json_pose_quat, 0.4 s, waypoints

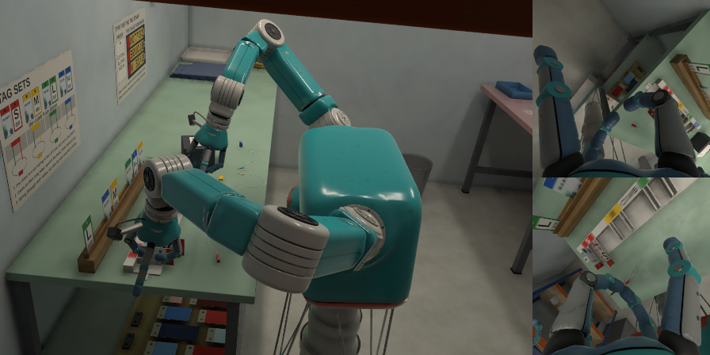R 394 -71 206, 26 15 -95, -96 -6 -27, 0, tips 0 -5 112, 75 0 122, 0 6 111, -75 0 122. L 435 273 186, 21 -18 -96, 98 -1 21, 13, tips 0 13 111, 95 0 110, 0 -13 111, -96 0 108. Base. Camera 224 1045 788, 0 -89 -46, -100 -4 8
{"right": {"position": [0.394, -0.071, 0.206], "rotation": [0.147, -0.727, 0.669, -0.044], "gripper": 0.000, "thumb": [0.000, -0.005, 0.112], "index": [0.075, 0.000, 0.122], "middle": [0.000, 0.006, 0.111], "ring": [-0.075, 0.000, 0.122]}, "left": {"position": [0.435, 0.273, 0.186], "rotation": [0.138, 0.711, 0.690, 0.013], "gripper": 0.013, "thumb": [0.000, 0.013, 0.111], "index": [0.095, 0.000, 0.110], "middle": [0.000, -0.013, 0.111], "ring": [-0.096, 0.000, 0.108]}, "base": [0.000, 0.000, 0.000]}

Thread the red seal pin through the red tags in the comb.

{"right": {"position": [0.407, -0.033, 0.118], "rotation": [0.086, -0.746, 0.658, -0.053], "thumb": [0.000, 0.000, 0.107], "middle": [0.000, -0.003, 0.104], "ring": [-0.076, 0.000, 0.122]}, "left": {"thumb": [0.000, 0.014, 0.110], "index": [0.096, 0.000, 0.109], "middle": [0.000, -0.014, 0.111]}}
